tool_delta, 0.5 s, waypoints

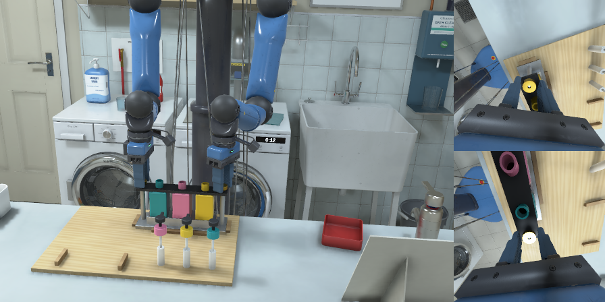R -226 550 1213, 0 100 0, -12 0 -99, 35. L 5 550 1195, 0 100 0, -55 0 -83, 35. Base. Camera 698, 1 35 94, 100 -3 0

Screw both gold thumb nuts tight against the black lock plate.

R500500500500501367500 L500500499500500366500 B500500500
